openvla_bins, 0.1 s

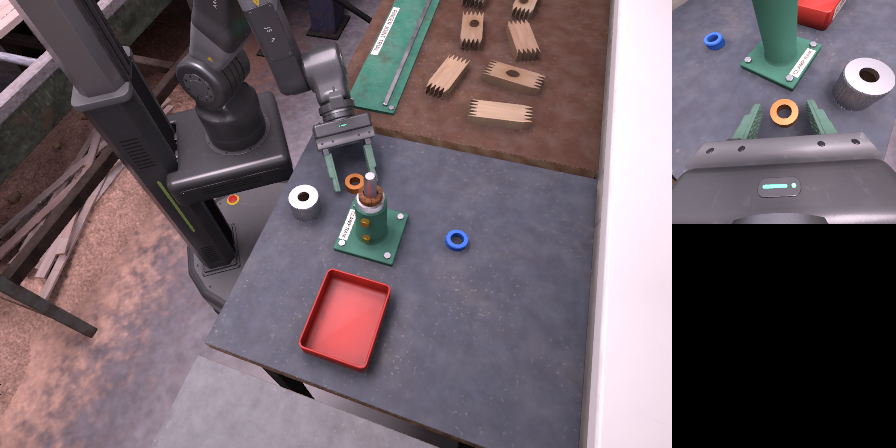R 37 -83 827, 25 97 9, -97 25 -6, 64. Camera 674, -9 -53 -85

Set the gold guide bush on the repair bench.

128 127 123 130 127 128 148
